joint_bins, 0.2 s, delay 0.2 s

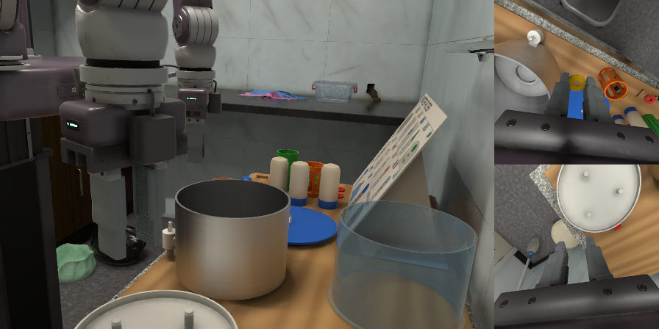R joints 28 34 20 91 0 34 -5, 434 -389 203, 0 0 -100, 39 92 0, 28. L joints -35 27 22 116 -2 15 54, 323 7 177, 0 1 -100, -28 96 1, 23. Torso joints 803. Base. Camera 636 -704 375, -28 92 -27, 95 30 4

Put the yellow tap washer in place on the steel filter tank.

128 128 128 128 128 128 128 77 112 146 125 108 130 134 115 37 128 128 128 128
